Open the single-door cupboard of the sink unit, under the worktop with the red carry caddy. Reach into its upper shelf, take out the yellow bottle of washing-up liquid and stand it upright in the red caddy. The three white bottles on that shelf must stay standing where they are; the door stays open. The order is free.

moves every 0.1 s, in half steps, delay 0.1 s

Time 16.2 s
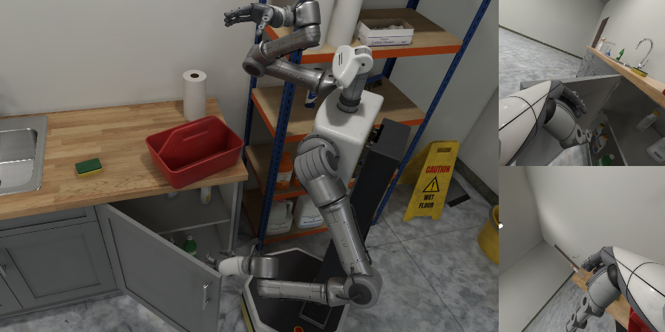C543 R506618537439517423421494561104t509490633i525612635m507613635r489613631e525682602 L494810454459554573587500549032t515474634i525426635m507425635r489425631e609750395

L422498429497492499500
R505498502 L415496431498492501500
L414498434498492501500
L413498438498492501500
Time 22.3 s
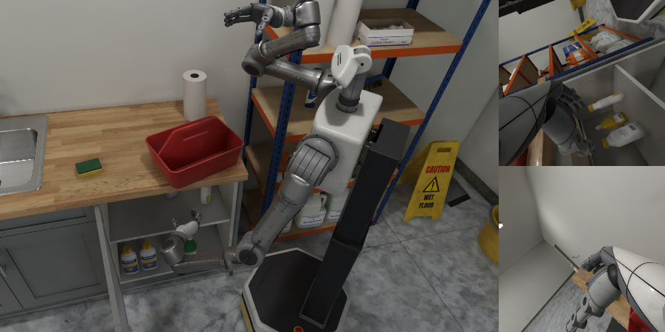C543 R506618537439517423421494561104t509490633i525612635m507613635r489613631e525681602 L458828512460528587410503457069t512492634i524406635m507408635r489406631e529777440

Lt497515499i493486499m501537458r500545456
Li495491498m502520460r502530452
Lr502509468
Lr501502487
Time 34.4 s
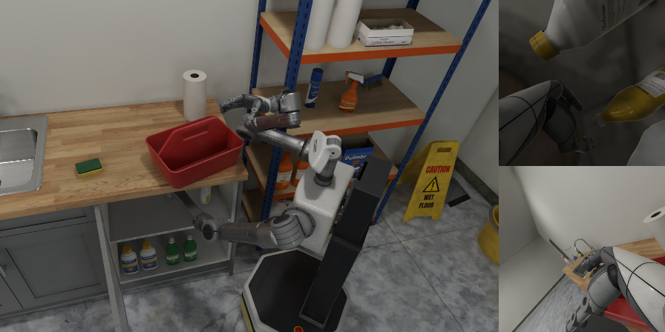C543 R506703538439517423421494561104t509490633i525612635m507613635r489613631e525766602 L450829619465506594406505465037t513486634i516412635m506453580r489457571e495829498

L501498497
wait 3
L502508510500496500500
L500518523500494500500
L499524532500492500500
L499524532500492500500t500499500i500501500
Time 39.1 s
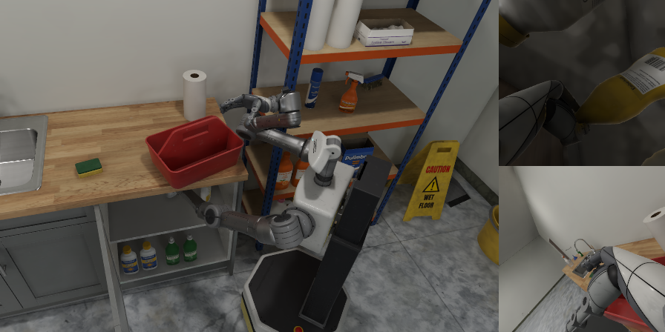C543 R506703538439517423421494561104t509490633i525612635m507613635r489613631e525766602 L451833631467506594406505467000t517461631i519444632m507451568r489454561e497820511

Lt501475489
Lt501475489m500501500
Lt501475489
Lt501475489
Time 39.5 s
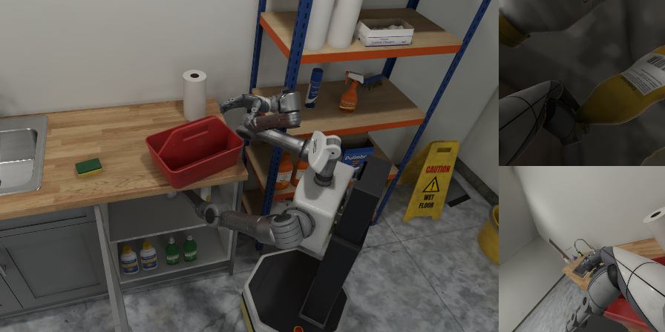C543 R506703538439517423421494561104t509490633i525612635m507613635r489613631e525766602 L451832631468506595405506468000t517461631i519444632m507451568r489453560e497820511

L503494497t501475489i503520490
Lt501475489
Lt501475489
Lt501475489
Lt501475489
L502494495t501475489
L505490485498506501500t501475489
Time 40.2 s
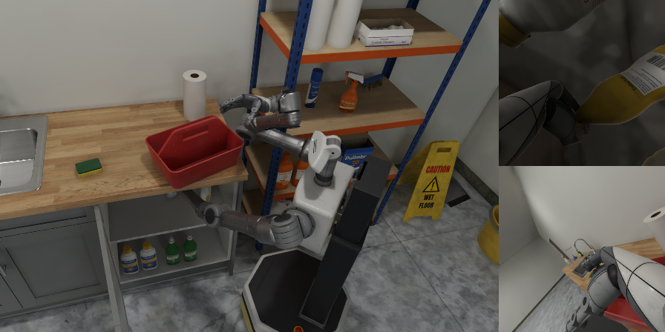C543 R506703538439517423421494561104t509490633i525612635m507613635r489613631e525766602 L451832631468506595405506468000t517461631i519444632m507451567r489453560e497820511

L509484473498514501500t501475489
L510480464500520500500t501475489
L511480462500522500500t501474488
L511480460500522500500t501474488
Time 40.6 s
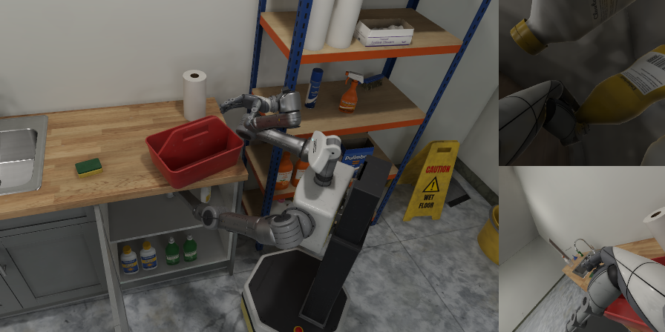C543 R506703538439517423421494561104t509490633i525612635m507613635r489613631e525766602 L453830626478506597403505477000t517461631i519444632m507451567r489453560e494820508

L509480456499522498500t501474488
L507480450499522498500t501475489
L506482442500520500500t501475489
L502488437500518500500t501475489e477496466
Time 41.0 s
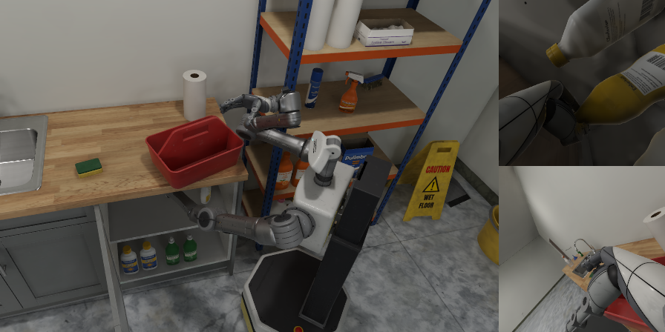C543 R506703538439517423421494561104t509490633i525612635m507613635r489613631e525766602 L455827617492506599401506492000t517461631i519445632m507451567r489453560e490818504

L500492436500516500500t501475489e477498462
L495494436500512500500t501474489e481502460
L495496436500508500500t501474489
R504498499 L493500436t501475489
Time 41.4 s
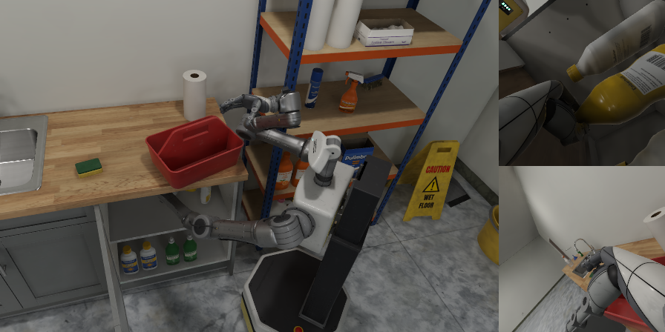C543 R506703538439517423421494561104t509490633i525612635m507613635r489613631e525766602 L454826604501506600400506501000t517461631i519445632m507451567r489453560e486820495

L492502437t501474489i503519491
L492504437t501474489
L493504436t501474488
L494504438t501475488
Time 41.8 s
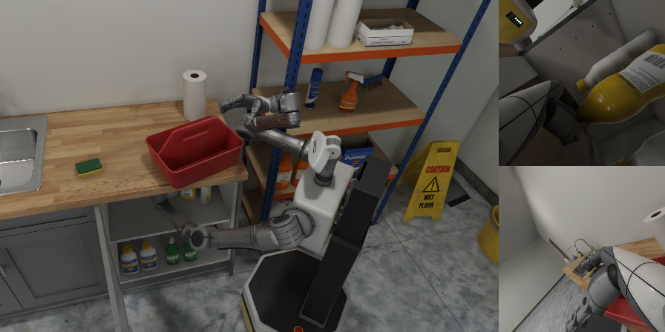C543 R506703538439517423421494561104t509490633i525612635m507613635r489613631e525766602 L453828592502506600400506501000t517460631i518444632m507451567r489453560e484825484

L492504439500500500500t501475488
L494504438500498500500t501475489i504519490
L496504437t501475489
L498504437498498501500t501475489
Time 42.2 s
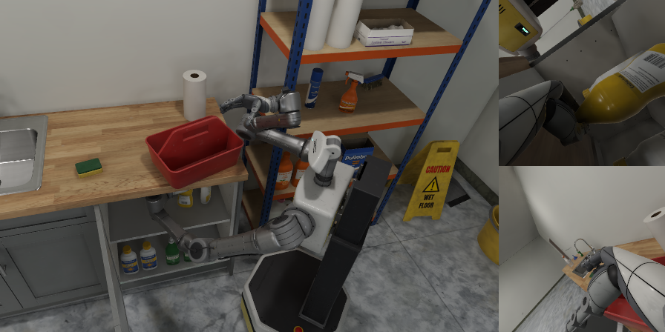C543 R506703538439517423421494561104t509490633i525612635m507613635r489613631e525766602 L451830579501506600400506500000t517460631i518444632m507451567r489453560e484829472

L499502434498496501500t501475489
L505500421500496500500t501475489
L510500407500496500500t501475489
L518500399500496500500t501475489
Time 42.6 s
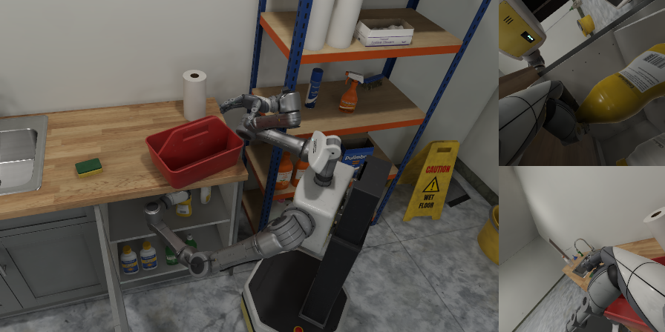C543 R506703538439517423421494561104t509490633i525612635m507613635r489613631e525766602 L451831564498506600400506497000t517460631i518445632m507451567r489453560e486833458

L524498397500496500500t501475489e536528412
L533496400500496500500t501475489e543526414
L538494401500496500500t501475489e544520411
L543492403500496500500t501475489e546514411
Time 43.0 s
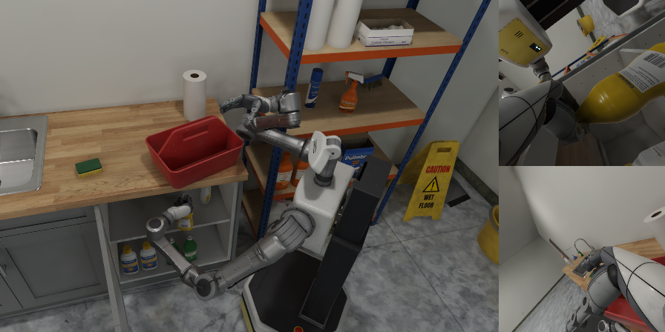C543 R506703538439517423421494561104t509490633i525612635m507613635r489613631e525766602 L456831543493507600400505493000t517460631i518445632m507451567r489453560e493839439

L546492404t501475489e549510414
L549492407500498500500t501474488e552506415
L551492408502498499500t501475489e557502417
L552492410t501475489
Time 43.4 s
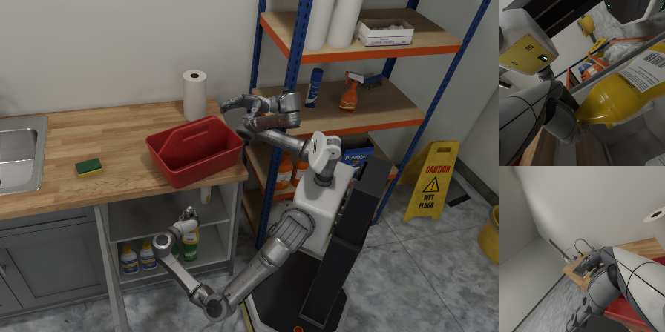C543 R506703537439517422421494561104t509490633i525612635m507613635r489613631e525766602 L465830523490507599401505490000t517460631i519445632m507451567r489453560e504841420

L550492417500500500500t501475489
L541494433t501475488i504518491
L529494453500500500500t501475488
L516496475t501475488
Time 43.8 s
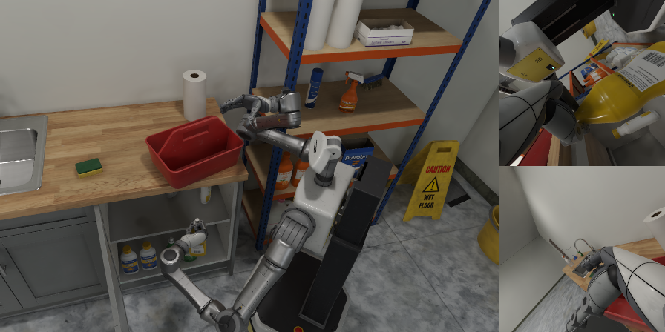C543 R506703537439517423421494561104t509490633i525612635m507613635r489613631e525766602 L474829507489507599401505489000t517460631i518445632m507451566r489453560e516840404

Lt500475488
Lt500475489
Lt500475489
Lt500475488
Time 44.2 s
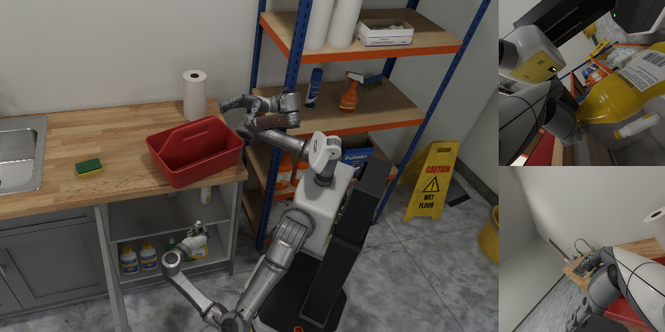C543 R506703538439517423421494561104t509490633i525612635m507613635r489613631e525766602 L475829505489506599401505489000t517460631i518445632m507451566r489453560e519840402

Lt500475488
Lt500475488
L503498503t500475488
Lt500475488
Lt500475488
Lt500475488
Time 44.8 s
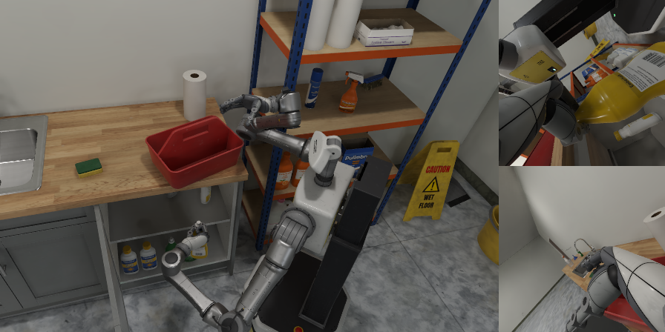C543 R506703538439517423421494561104t509490633i525612635m507613635r489613631e525766602 L475829506489506599401505489000t517460631i518445632m507451566r489453560e519840402

Lt500475488
R504496500 L503494501t500475488
R504492500e500498500 L503488501t500475488e499494503
R504482500e501490502 L502480499t500475488e499486503
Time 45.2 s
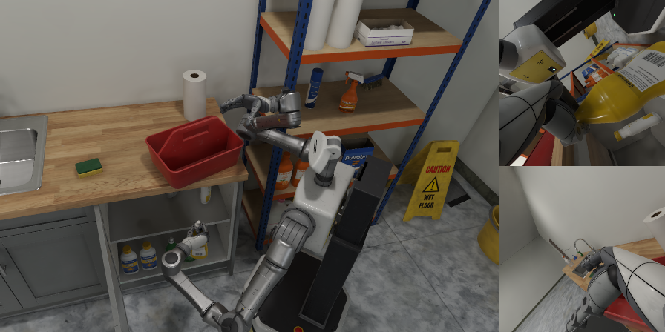C543 R506703537439517423421494561104t509490633i525612635m507613635r489613631e525766602 L475829506489506599401506489000t517460631i518445632m507451566r489453560e518840402

R504474500e501482502 L502472499t500475488e499476503
R505466502e501474502 L503464501t500475488e498466501
R505458502e501466502 L503454501t500475488e498458501
R504450500e500458500 L503448501t500475488e496452500
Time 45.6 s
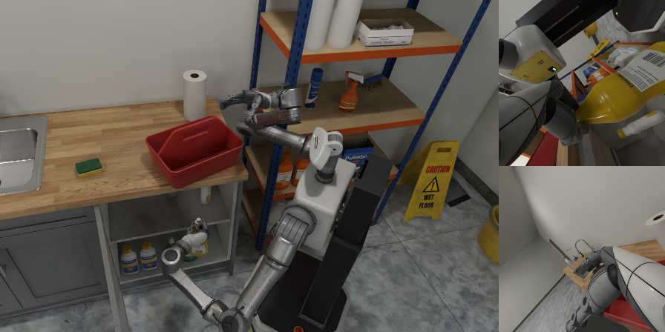C543 R506697538439517423421494561104t509490633i525612635m507613635r489613631e525761602 L475823506489506599401506489000t517460631i518445632m507451566r489453560e519836402

R504444500e500452500 L503442501t500475488e495450498
R504444500e500450500 L502442499t500474488e493450498
R504450500e501456502 L502448499t500474488e496454500
R504454500e501462502 L503452501t499475488e498456501
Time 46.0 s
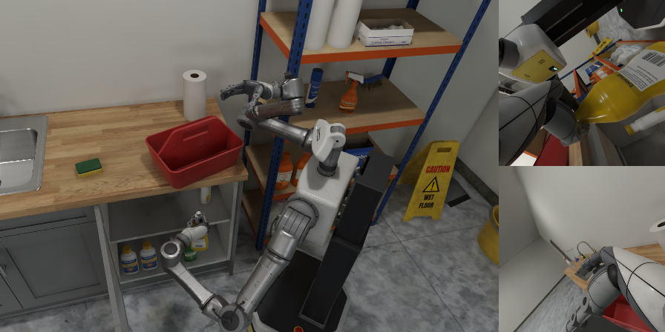C543 R506687538439517423421494561104t509490633i525612635m507613635r489613631e525751602 L475812506489506599401505489000t517460631i518445632m507451566r489453560e518826402

R503456501e501464502 L503454501t499475488e499456503
R504454500e501462502 L503452501t499475488e498454501
R504452500e500460500 L503450501t499475488e498454501
R505452502e500460500 L503450501t499474488i503517492e498454501
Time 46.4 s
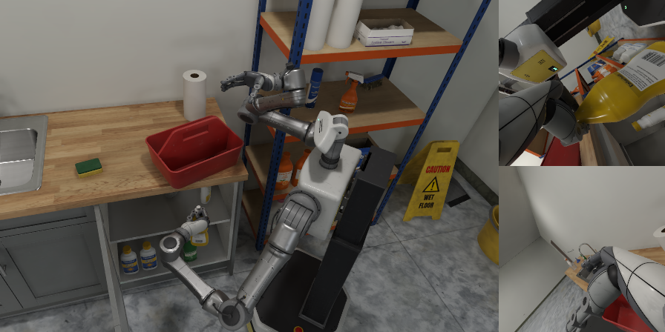C543 R506678537439517423421494561104t509490633i525612635m507613635r489613631e525742602 L475803506489506599401506489000t517460631i518445632m507451566r489453560e518817402

R505454502e501462502 L503452501t499475488e498454501
R504454500e501460502 L503452501t499475488e497454499
R504456500e501462502 L502452499t499475488e497456499
R504456500e501464502 L502454499t499475488e498456501
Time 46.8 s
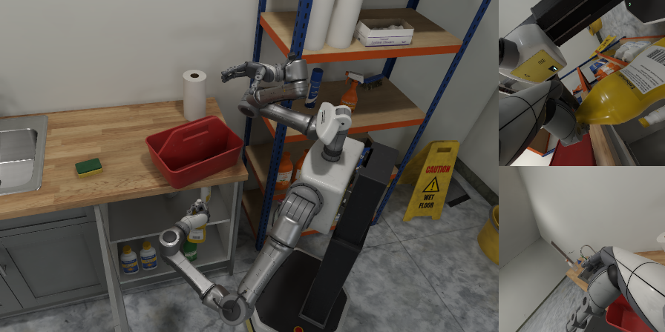C543 R505668537439517423421494561104t509490633i525612635m507613635r489613631e525732602 L475794506489506599401506489000t517460631i520445632m507450567r489453560e518808402

R505454502e501462502 L503452501t500475488e498454501
R504454500e501462502 L503452501t500475488e498454501
R504454500e501460502 L504452500t500475488e498454501
R504452500e501460502 L504450500t500475488e497454499
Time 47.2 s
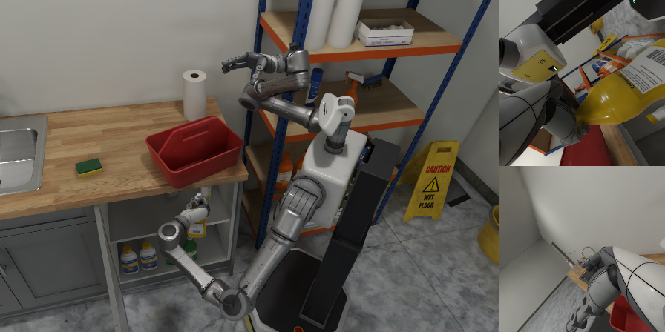C543 R506659537439517423421494561104t509490633i525612635m507613635r489613631e525723602 L475785506489506599401506489000t517460631i520445632m507450567r489453560e518799402

R505454502e501462502 L503452501t500475488e496454500
R505458502e501466502 L503456501t500475488e496456501
R504458500e501464502 L503456501t500475488e498456501
R504456500e500462500 L503454501t500474488e498456501
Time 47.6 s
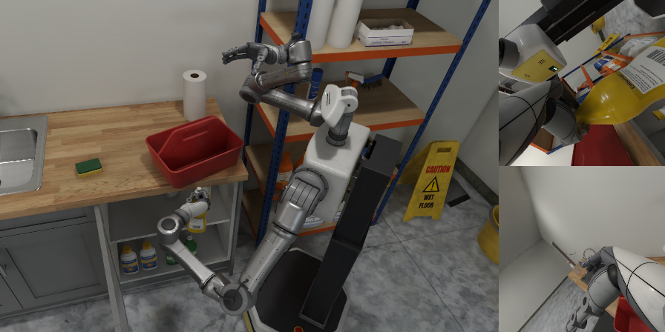C543 R505650538439517423421494561104t509490633i525612635m507613635r489613631e525714602 L475776506489506599401506489000t517460631i520445632m507450567r489453560e518790402

R504452500e500460500 L503450501t500474488e496454501
R505452502e501460502 L504450500t500474488e498454501
R505454502e501460502 L504450500t500474488e498454501
R507454502e501462502 L503452501t500474488e497454499
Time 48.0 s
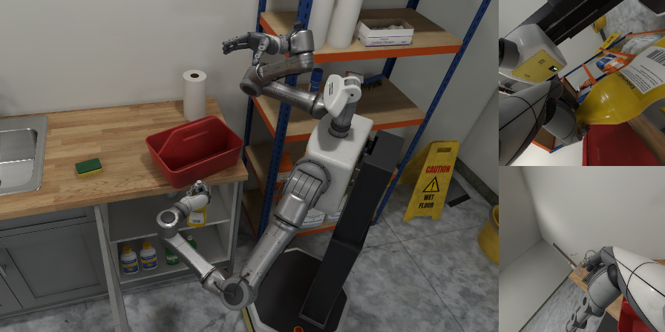C543 R505641538439517423421494561104t509490633i525612635m507613635r489613631e525705602 L475767506489506599401506489000t517460631i520445632m507450567r489453560e518780402

R504456500e501462502 L503454501t500474488e496454500
R504456500e501462502 L502454499t500474488e496456501
R504458500e501466502 L502456499t500474488e498456501
R506462500e501470502 L503460501t500474488e499456503
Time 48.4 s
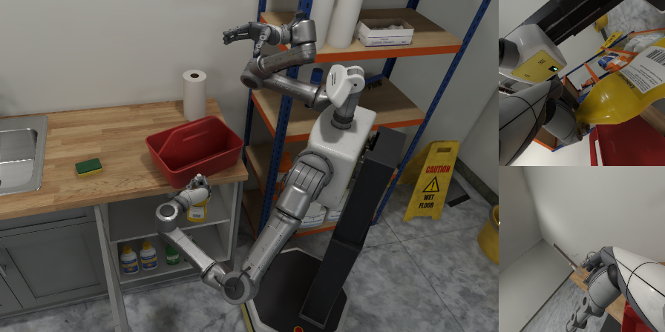C543 R505632538439517423421494561104t509490633i525612635m507613635r489613631e525696602 L475758506489506599401506489000t517460631i520445632m507450567r489453560e518772402

R504472500e501478502 L504470500t501474488e501464502
R505482502 L504480500t501474488e501478502
R505490502 L503488501t501474488i501516492e498490501
Lt501474488e496496500
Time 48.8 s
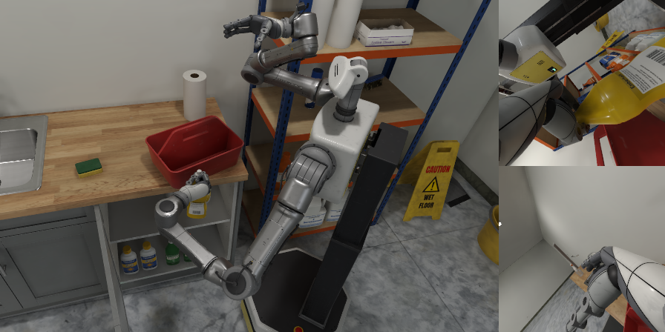C543 R506628537439517423421494561104t509490633i525612635m507613635r489613631e525691602 L475753506489506599401506489000t517460631i520445632m507450567r489453560e519765402

Lt501474488
Lt501474488
Lt501474488
Lt501476488i500514493
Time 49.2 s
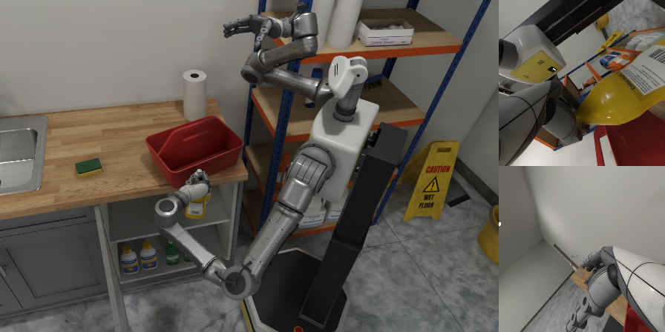C543 R506627537439517423421494561104t509490633i525612635m507613635r489613631e525690602 L475753506489506599401506489000t517460631i521445632m507450567r489453560e519764402

L504478505498496501500t500479491i499510496
L502456510498492501500t500481493i499508497
L500428517498488501500t500483493i499507497
L500406523500486500500t500484494
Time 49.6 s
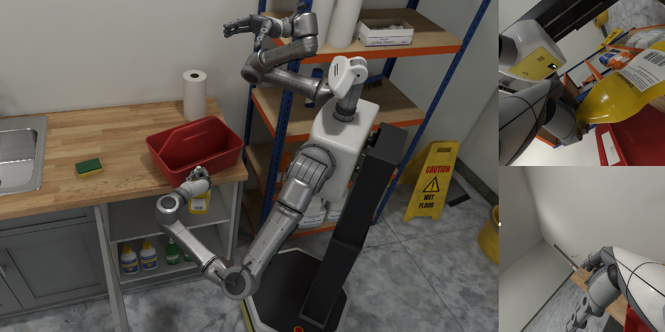C543 R506627537439517423421494561104t509490633i525612635m507613635r489613631e525690602 L474748507485506599401506485000t517460631i519443633m507451567r489453560e518764402

L499392526500484500500t500485494i501508497
L499388526500482500500t500486494i501507497
L498388530501480502500t499486495i501507498
L499390537501480502500t500486495i501506498
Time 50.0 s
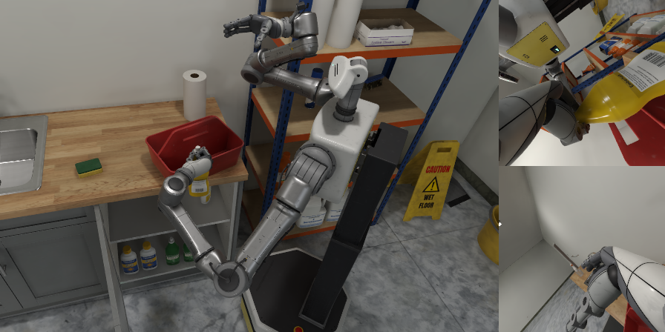C543 R506627538439517423421494561104t509490633i525612635m507613635r489613631e525690602 L473727512474507596404506473000t517460631i518443633m507451566r489453560e512758400

L497396550500478500500t499487495
L498408565500476500500t499487495i501507497
L500428581500476500500t499487495e431458538
L500448592503478501500t499487495e430458547
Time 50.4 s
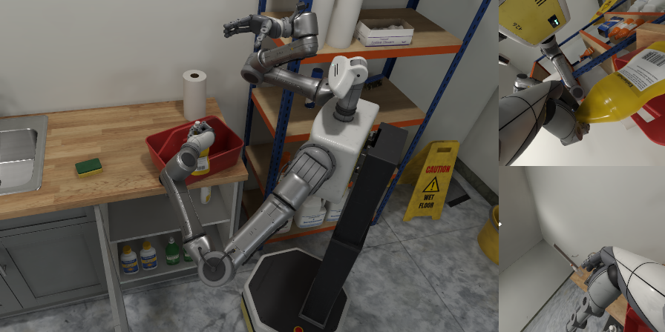C543 R506627537439517423421494561104t509490633i525612635m507613635r489613631e525690602 L471708523459507591409505459000t517460631i518442633m507451567r489453560e500747402

L499468601503480501500t499487495
L500484603500480500500t499487495i501506498
L501494602500482500500t499487495
L502498597500484500500t499487495
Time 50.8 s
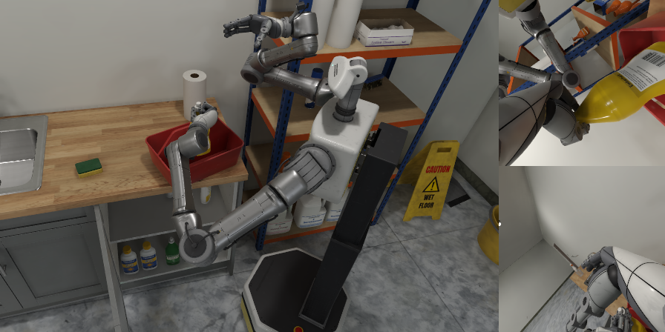C543 R505627538439517423421494561104t509490633i525612635m507613635r489613631e525690602 L469703544446506584416506446000t517460631i518442633m507451567r489453560e485737412

L503498582498486501500t499487495e449448557
L503496561498490501500t499487495e464466547
L504496535498494501500t499487495e480482533
L503498514t499488495i501507497e490492514
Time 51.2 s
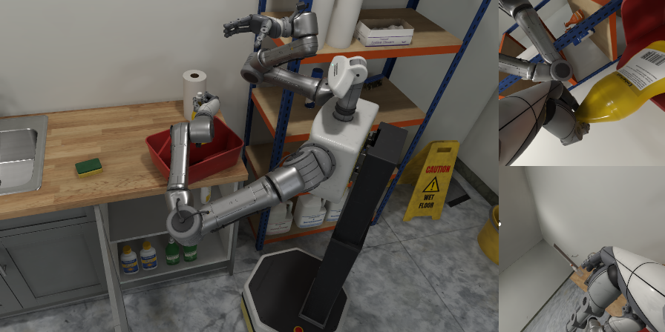C543 R506627538439517423421494561104t509490633i525612635m507613635r489613631e525690602 L469703559439506579421506439000t517460631i518442633m507451567r489453560e475726423

Lt499488495e496498508
Lt499488495
Lt499487495i501506498
Lt499487495
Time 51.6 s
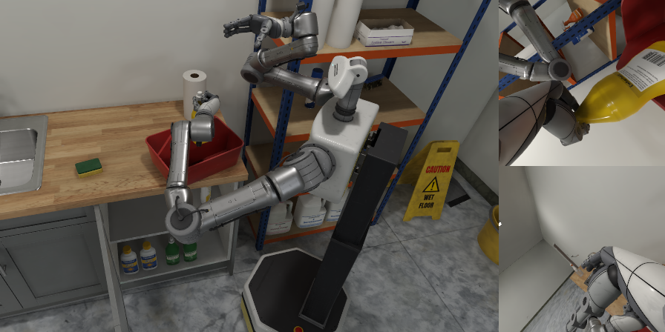C543 R506627537439517423421494561104t509490633i525612635m507613635r489613631e525690602 L468703559439506579421505438000t517460631i518443633m507451567r489453560e474725424

L507496502t499487495
L508498504t499487495
L507498502t498487495
R504498500 Lt498487495
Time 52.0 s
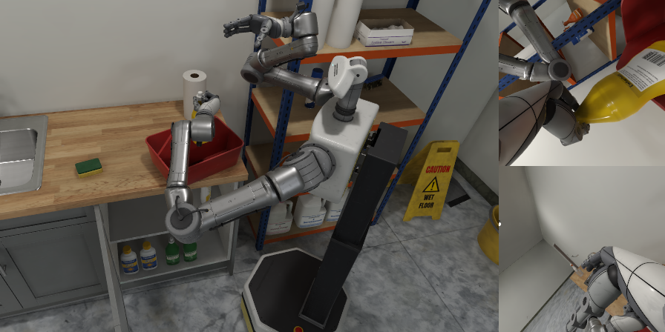C543 R506627538439517423421494561104t509490633i525612635m507613635r489613631e525690602 L469703560439506579421505438000t517460631i519442633m507451567r489453560e474725424

Lt498487495
Lt498487495
L507498495502500499500t498487495
L509508478505500502500t498487495
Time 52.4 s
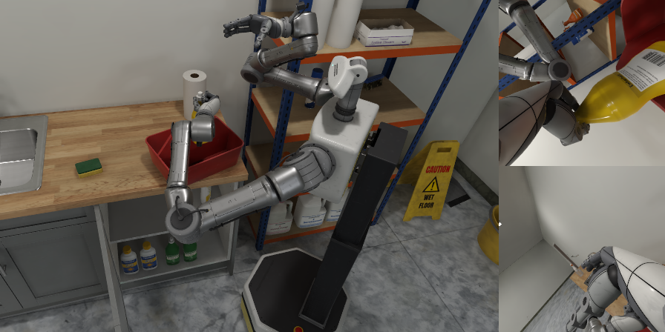C543 R505627538439517423421494561104t509490633i525612635m507613635r489613631e525690602 L469703559439506579421505438000t517460631i519442633m507451567r489453560e474725424

L511518460510500505500t498487495
L511524449514500508500t498487495
L510532453513500506500t498487495
L506550470508498505500t498487495
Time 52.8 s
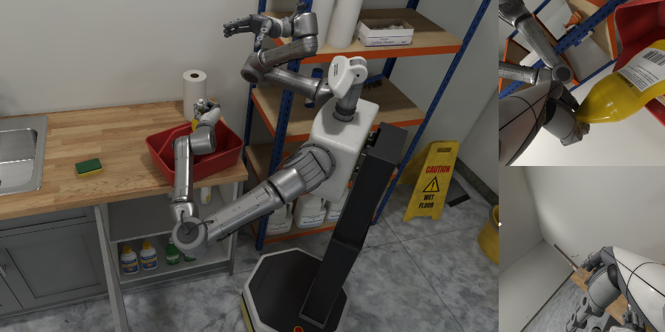C543 R506627537439517423421494561104t509490633i525612635m507613635r489613631e525690602 L470707551439498579421507439000t517460631i519442633m507451567r489453560e480731416

L505564485505500502500t498487495
L503574497503500501500t498487495
L504578500t498487495
L505578502t498487495
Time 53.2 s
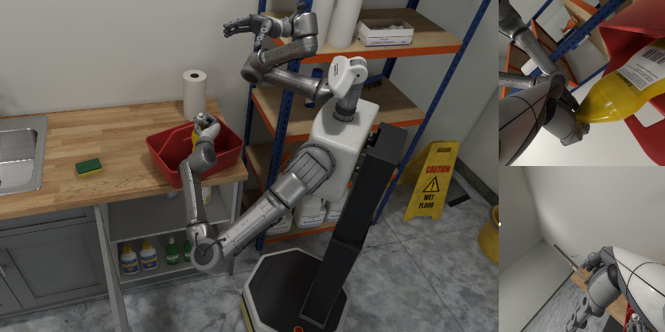C543 R505627538439517423421494561104t509490633i525612635m507613635r489613631e525690602 L470721548439494579421508439000t517460631i519442633m507451567r489453560e494752415

L504572500t498487495
L504558500t498487495
L503542501t498487495
L503518503t498487495
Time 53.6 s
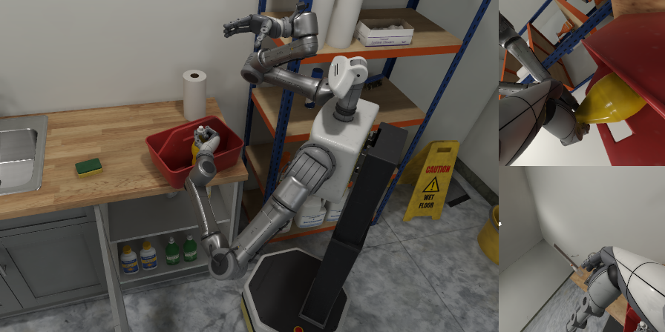C543 R506627537439517423421494561104t509490633i525612635m507613635r489613631e525690602 L471735548439494579421508439000t517460631i519442633m507451567r489453560e508767419

L503504501t498487495
Lt498487495
Lt498487495
Lt498487495
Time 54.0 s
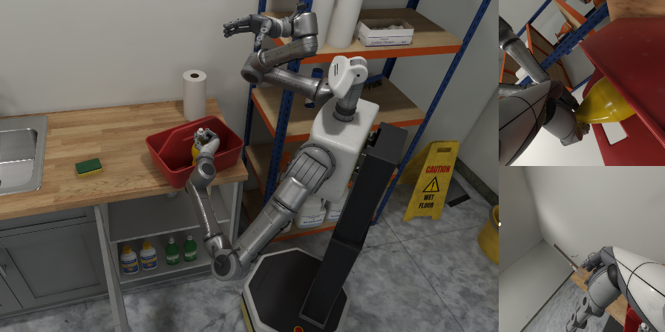C543 R505627538439517423421494561104t509490633i525612635m507613635r489613631e525690602 L470737548439494579421508439000t517460631i519442633m507451567r489453560e510769419

Lt498487495
L503494501t498487495
L502494499t498487495
Lt498487495
Lt498487495
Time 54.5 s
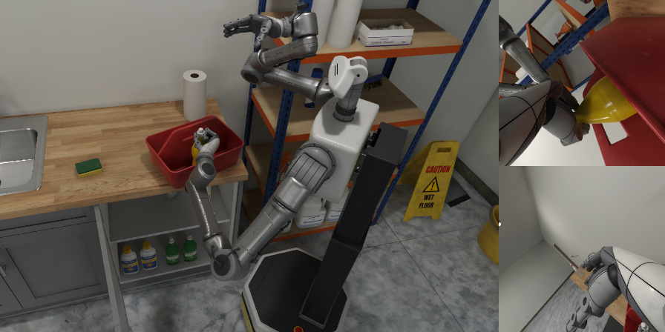C543 R506627538439517423421494561104t509490633i525612635m507613635r489613631e525690602 L470737548439494579421508439000t517460631i519442633m507451567r489453560e510769419

Lt498487495
Lt498487495
L503500501t498487495
L503506501t498487495
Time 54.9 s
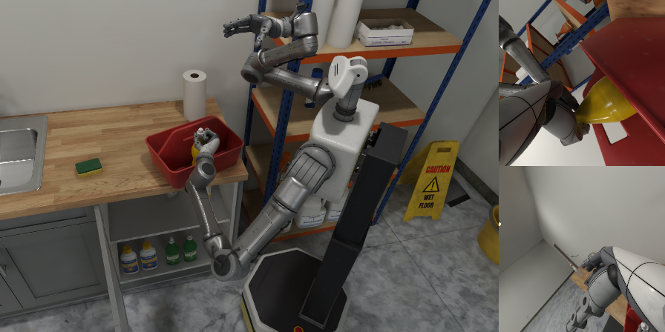C543 R506627538439517423421494561104t509490633i525612635m507613635r489613631e525690602 L470737547439494579421508439000t517460631i519442633m507451567r489453560e510769419

L503508501t498487495
L504508500t498487495
L504508500t498487495
L504510500t498487495
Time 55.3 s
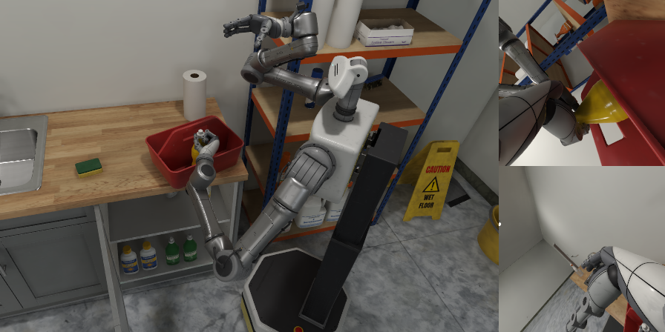C543 R506627538439517423421494561104t509490633i525612635m507613635r489613631e525690602 L470739548439494579421508439000t517460631i519442633m507451567r489453560e512771420

L503496501t498488495
Lt498488495i501507497
Lt498488495
Lt497488495
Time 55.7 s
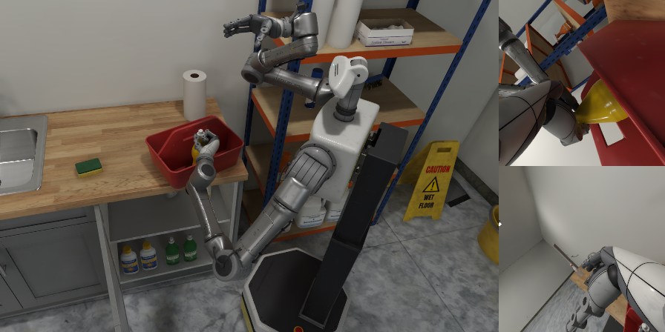C543 R505627538439517423421494561104t509490633i525612635m507613635r489613631e525690602 L470739548439494579421508439000t517460631i519443633m507451567r489453560e511770420

Lt497488496
Lt497488496
Lt498494498i500503499
Lt500500499i500501500m500500501
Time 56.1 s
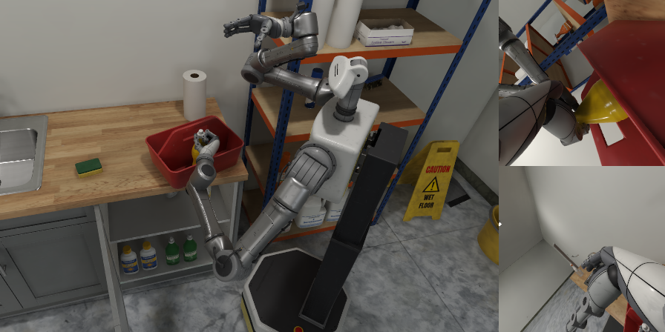C543 R506627538439517423421494561104t509490633i525612635m507613635r489613631e525690602 L470739548439494579421508439000t517460631i519443633m507451567r489453560e511770419

Lt500501500i500499500
L503498501501500502500
Lt500500499i500499500
Lt500501500i500499500
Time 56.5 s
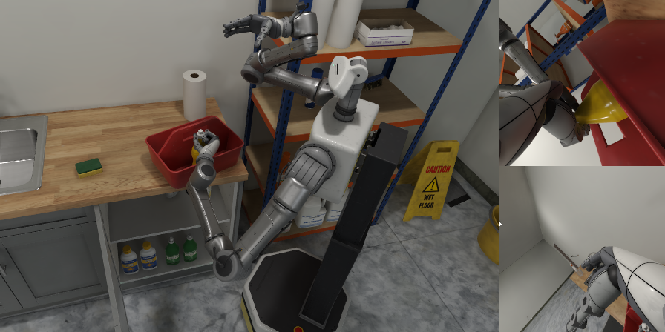C543 R506627538439517423421494561104t509490633i525612635m507613635r489613631e525690602 L470739548439493579421508439000t517462631i519441633m507451567r489453560e512771420

Lt499505500i499494500
Lt498512502i499485501m500499504r500502505
Lt497517502i498477501m500501507
Lt497516502i498481502m500502512r500501506
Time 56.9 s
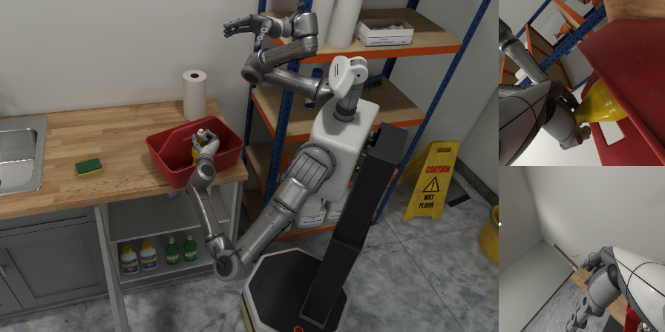C543 R506627538439517423421494561104t509490633i525612635m507613635r489613631e525690602 L470739548439493579421508439014t515471632i518430634m507450570r489454563e512771420

Lt498513501i499487501r500501506
Lt498511501i500491501m500500508
L504498500t499507500i500494500m500500507r500501503
Li500496500r500501502
